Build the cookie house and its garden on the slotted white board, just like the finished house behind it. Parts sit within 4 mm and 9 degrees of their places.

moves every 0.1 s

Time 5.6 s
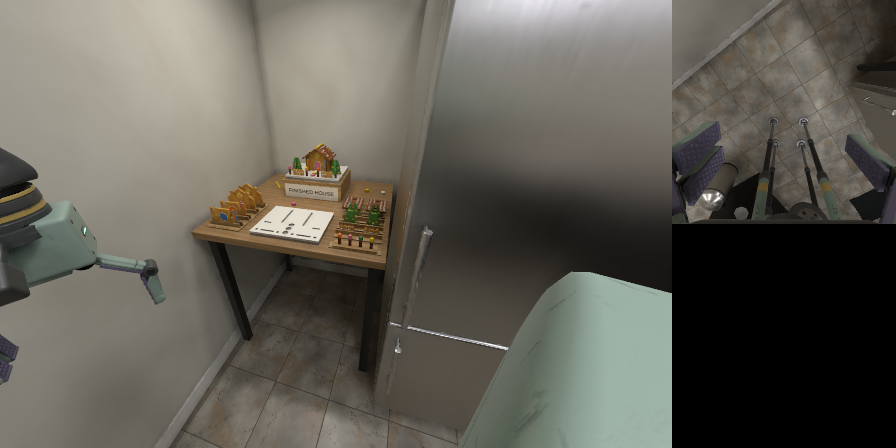C531 R430555290500600500575500566120e417534210 E459531

hold
Re496504503
Re491511507
hold
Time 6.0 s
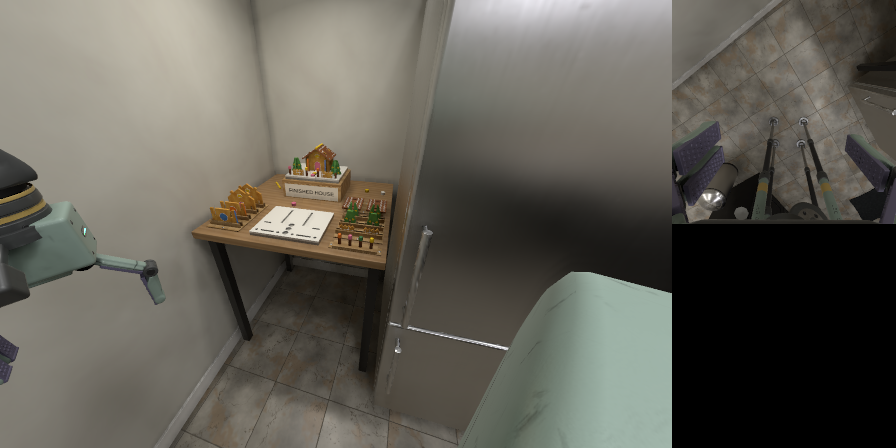C531 R430555290500600500575500566120e415536211 E459531

hold
hold
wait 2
B501500499
B505501496
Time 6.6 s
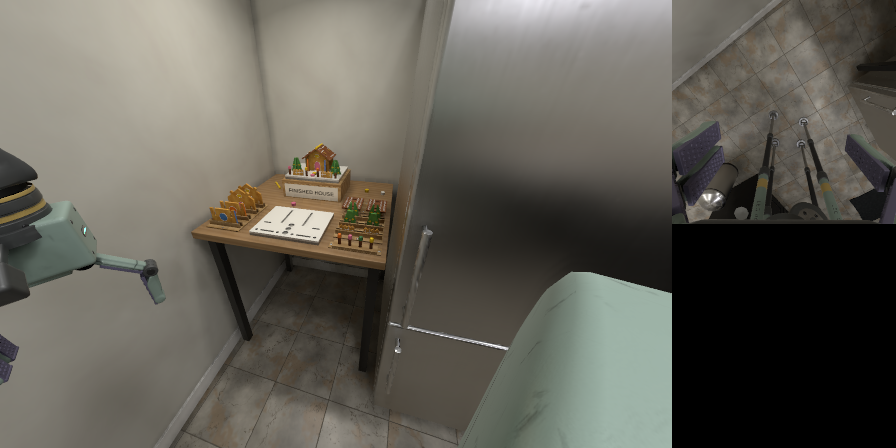C531 R430555290500600500575500566120e415537211 E459531

B511502492
B518504487
B524505483
B530505478
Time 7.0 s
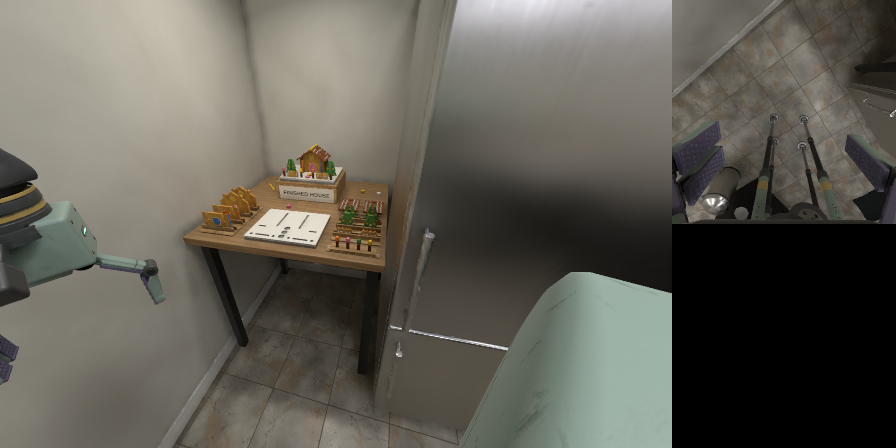C531 R430555290500600500575500566120e415537212 E459531

B536506474
B541507470
B547508466
B553509461
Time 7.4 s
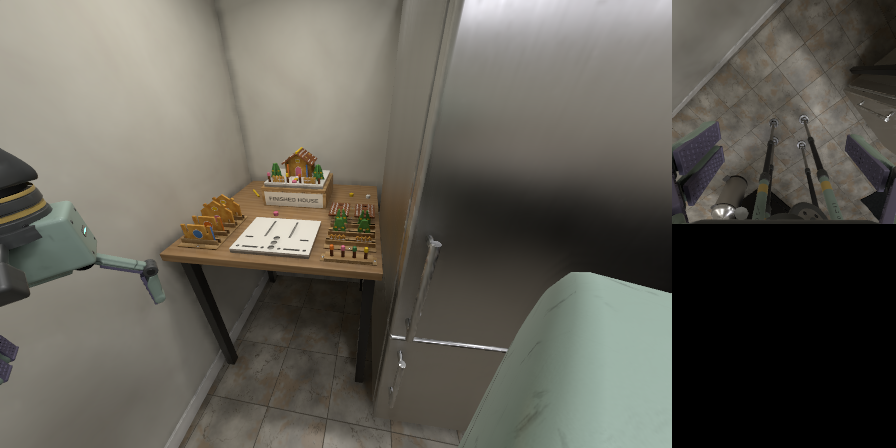C531 R430555290500600500575500566120e417537209 E459531

B556509459
B561510455
B563510454
B567511451
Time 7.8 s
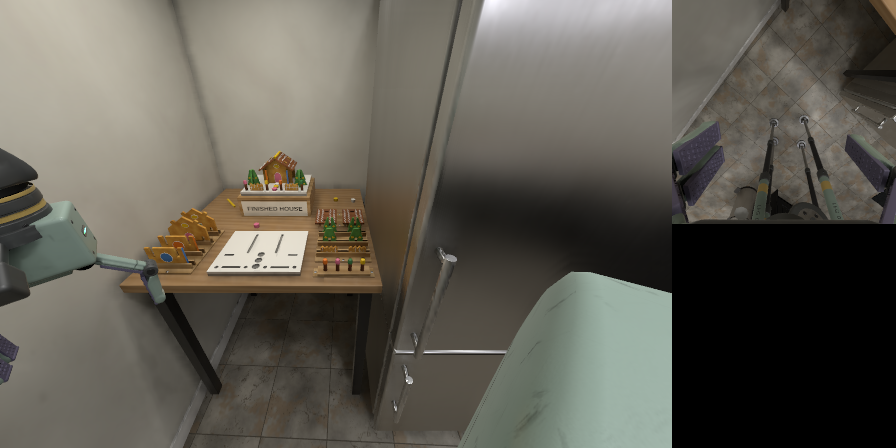C531 R430555290500600500575500566120e418537208 E459531

B571511448
B573511447
B574511447
B574511446
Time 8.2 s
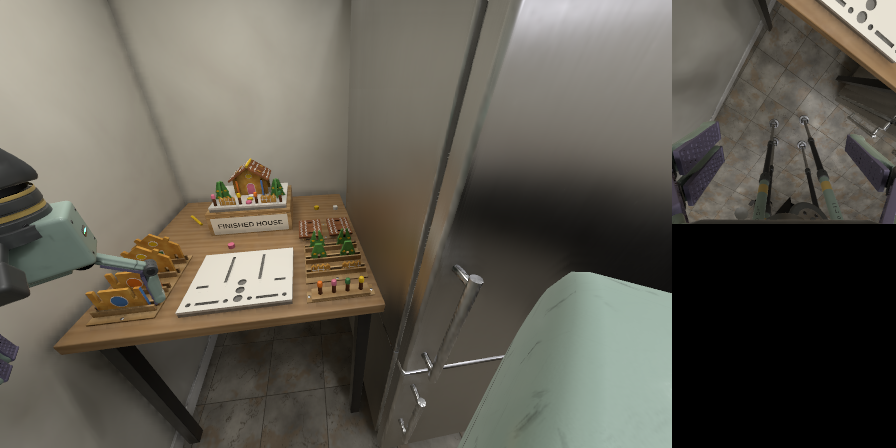C531 R430555290500600500575500566120e418537207 E459531

B575511445
B575511444
B573511446
B574512446
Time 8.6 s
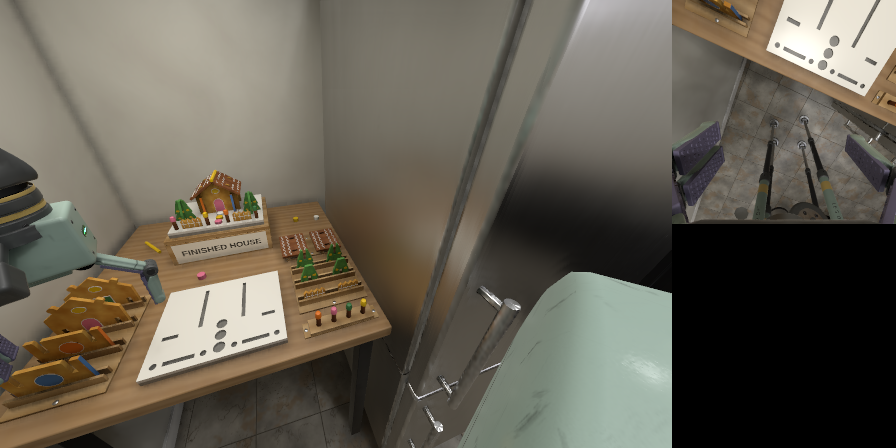C531 R430555290500600500575500566120e418537207 E459531

B572511448
B570511450
B568510451
B564510453
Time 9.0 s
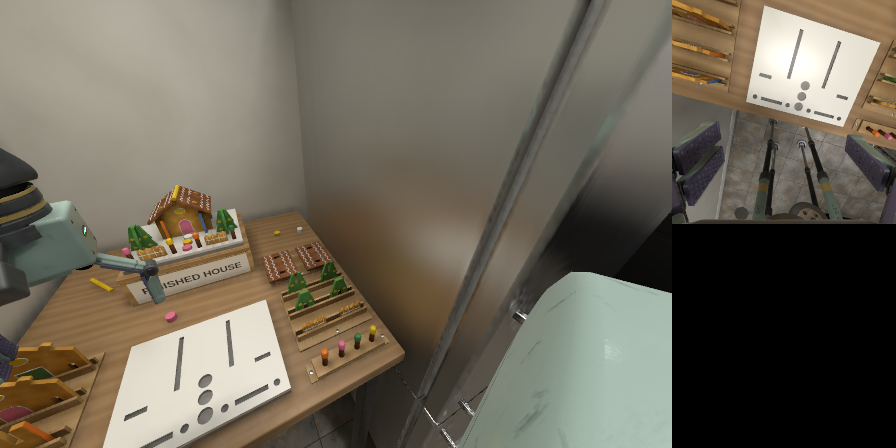C531 R430555290500600500575500566120e418537207 E459531

B559510456
B554509460
B551509463
B546508467
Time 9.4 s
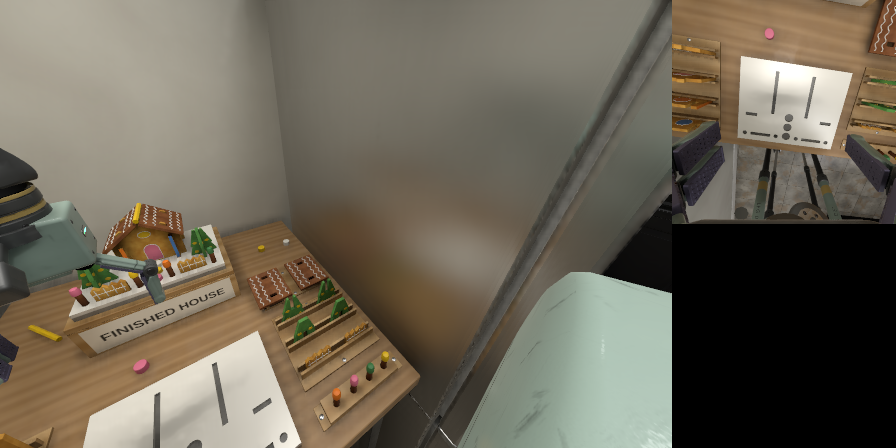C531 R430555290500600500575500566120e417537209 E459531

B540507471
B534506475
B528505479
B522504483
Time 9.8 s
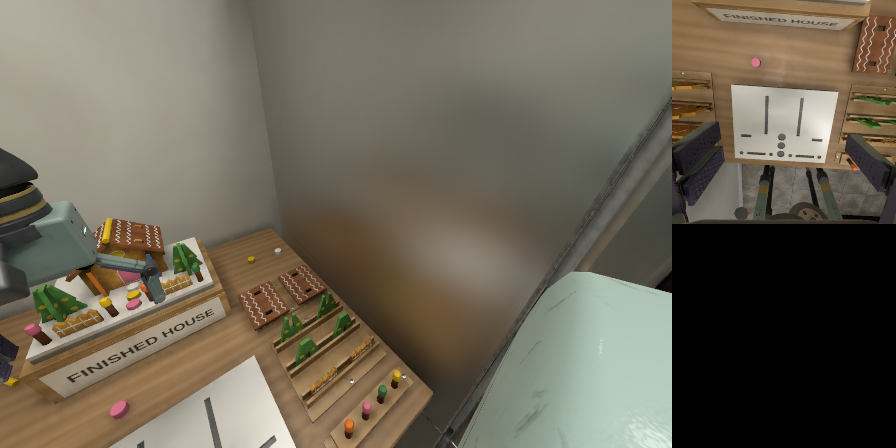C531 R430555290500600500575500566120e416537210 E459531

B516503487
B510502493
hold
hold
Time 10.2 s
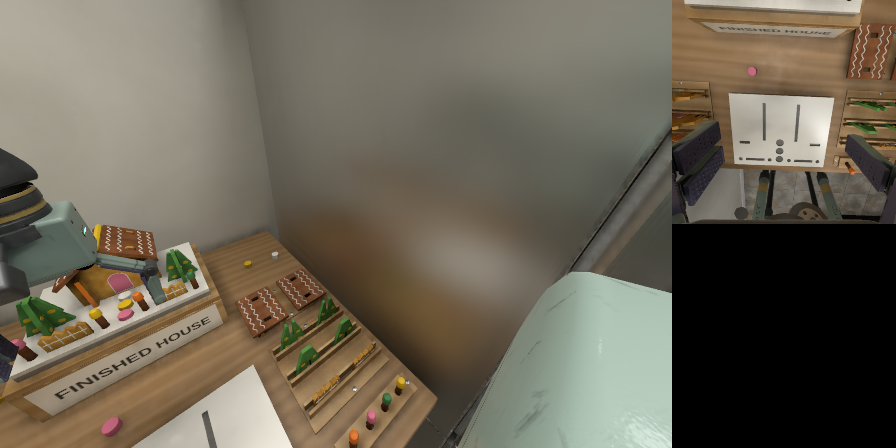C531 R430555290500600500575500566120e415537212 E459531

hold
hold
hold
E503501
E521506
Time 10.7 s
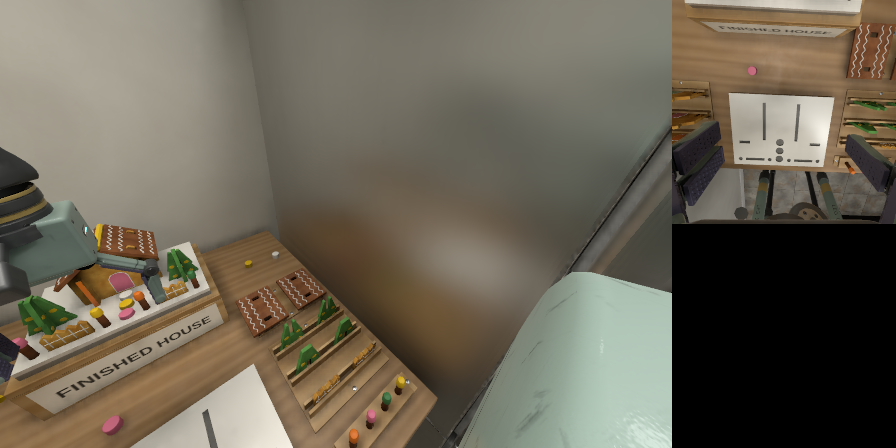C531 R430555290500600500575500566120e415537212 E459531

E551515
E586525
E612532
E622535
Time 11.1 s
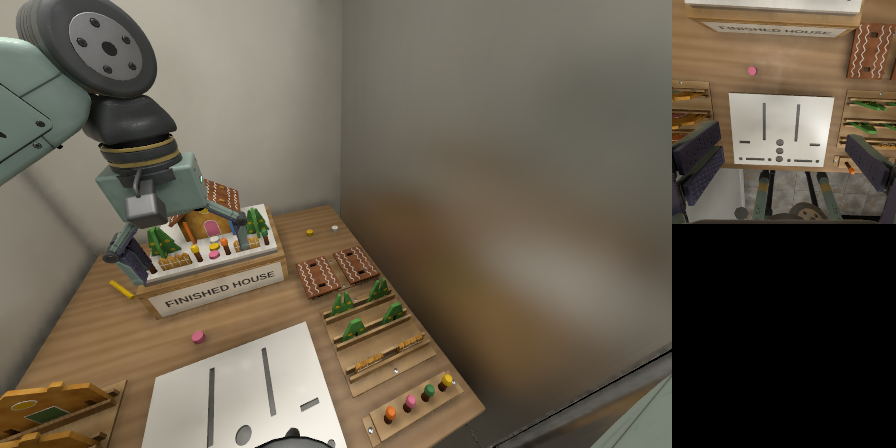C535 R451553309500600500591500542120e414535238 E475536

E613532
E587525
hold
hold
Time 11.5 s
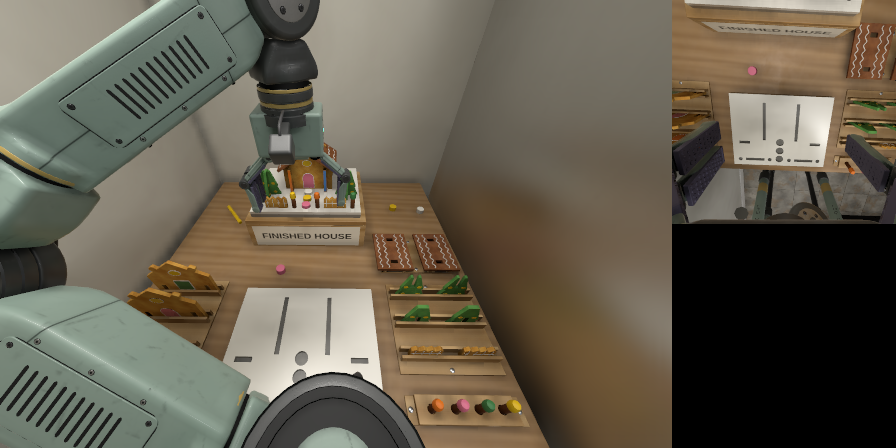C542 R489551325500600500600500502120e426532275 E499543

hold
hold
hold
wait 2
R509504508500500500460
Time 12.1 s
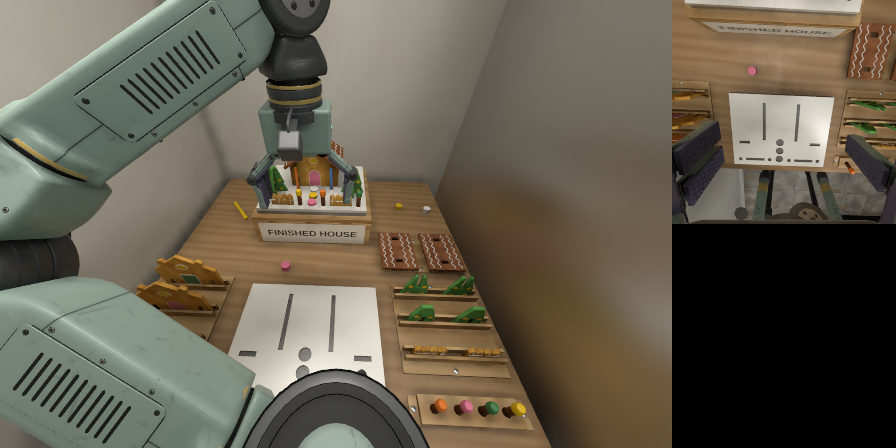C543 R490550325500600500600500500120e427532276 E500543

R520508517500500500460
R533513527500501500460
R539516532500501500460
R544518536500500500460e528491537
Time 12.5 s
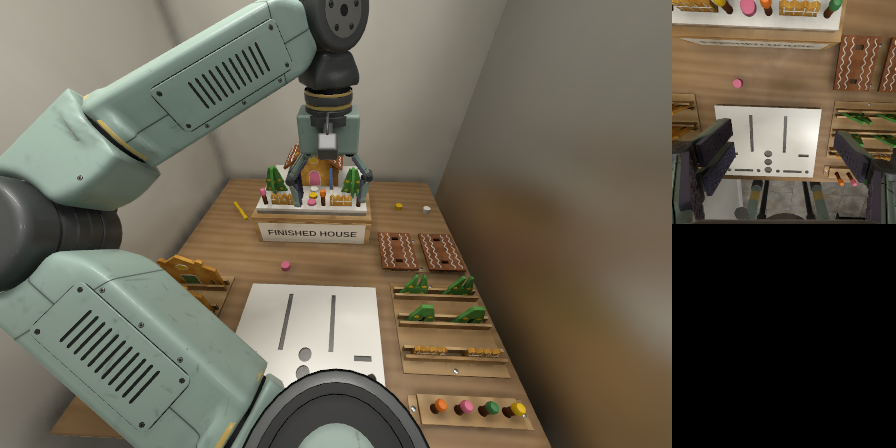C543 R502555335500600499600500499098e434530288 E500543

R543518536501500500460
R543517536501501500460
R544518537501501499460
R545520537501500499467
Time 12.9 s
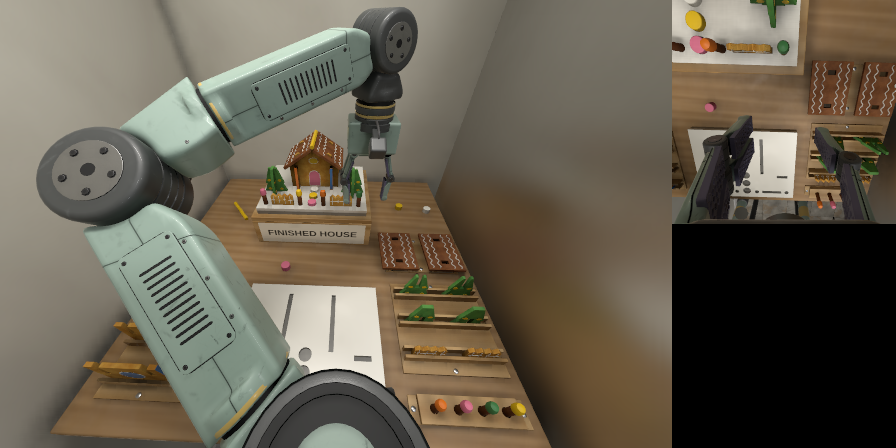C542 R518562348499600499600501499066e448528304 E500543

R544521536
R543522536501501500500
R542524536
R542526536
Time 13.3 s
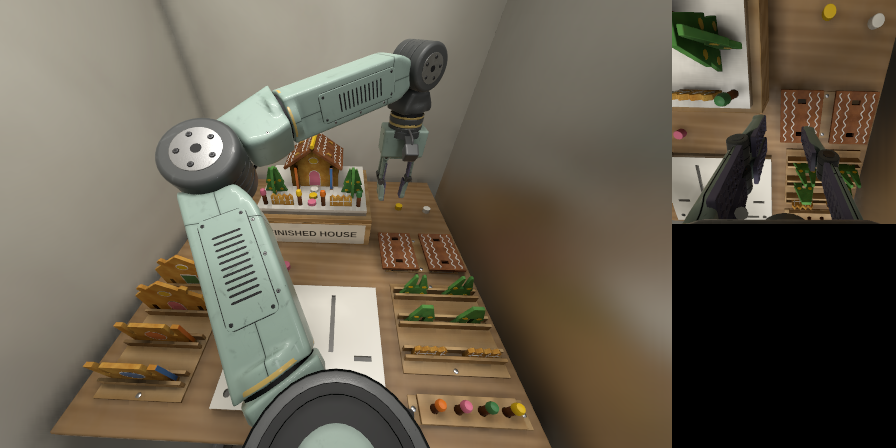C542 R536571363499600499600501498038e464532318 E500543

R542527535
R541528534
R541530534501501499500
R540530534
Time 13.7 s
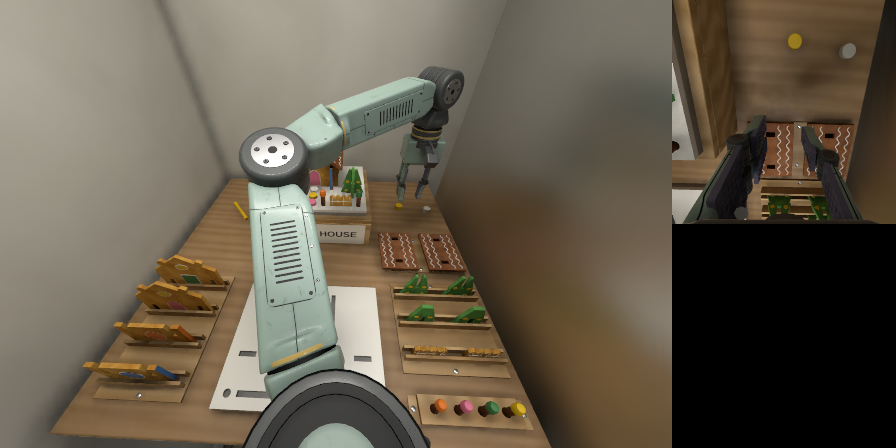C543 R555583379499600499600501497038e482539328 E500543

R540530534
R540530534
R539531533
R534530529502501500500
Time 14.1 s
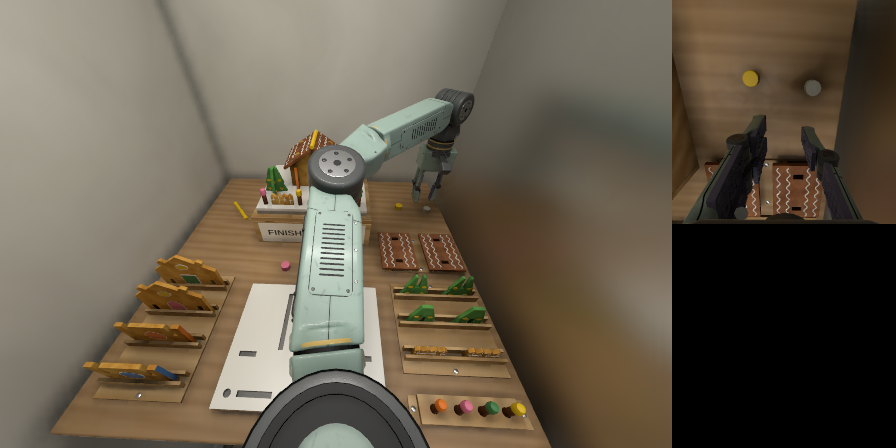C543 R571596393500600498600500497038e505548334 E500543

R528528524
R519524516
R511521510
R504512505
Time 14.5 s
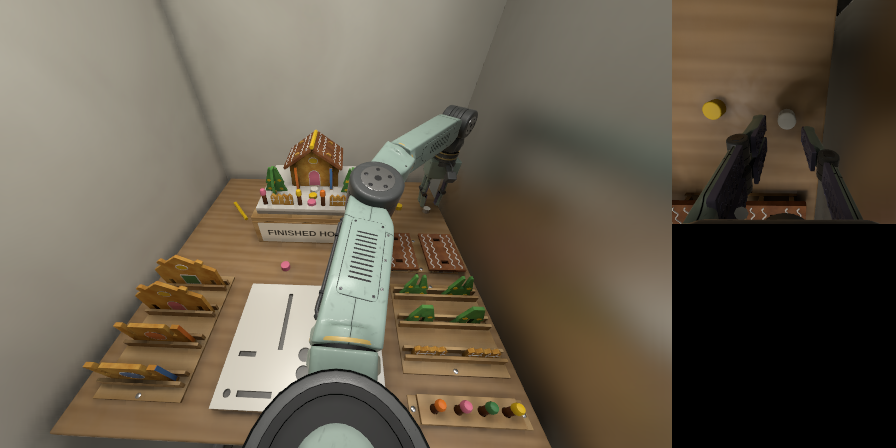C543 R580606400499600500600501496038e519555334 E500543

hold
R499500500
hold
R500501501
